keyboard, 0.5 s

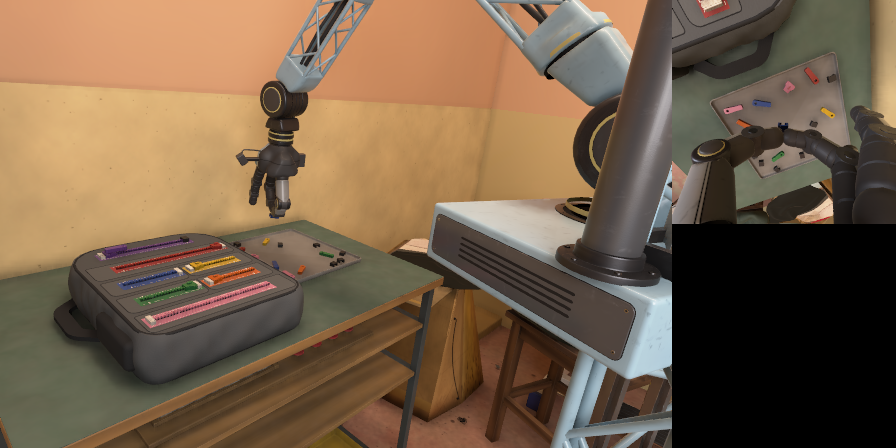R -125 328 1078, -5 99 10, -40 -11 91, 0, tips 0 -12 158, 30 95 176, 0 8 161, -30 98 175. Base. Camera 1184, 3 30 95, 100 -9 0

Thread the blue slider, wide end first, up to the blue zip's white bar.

> a71 s114 q7 ring 0 -1 1
